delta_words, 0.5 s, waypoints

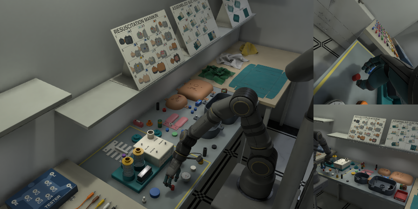R 66 973 846, -1 100 0, -71 -1 -70, 30, tips 13 18 104, 20 60 105, 6 61 105. Base. Camera 1018, 0 55 84, 100 0 0

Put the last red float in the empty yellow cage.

R right 1 down 15 near 2 tipaway 0 close 1t500500500i500500500m500500500 B500500500
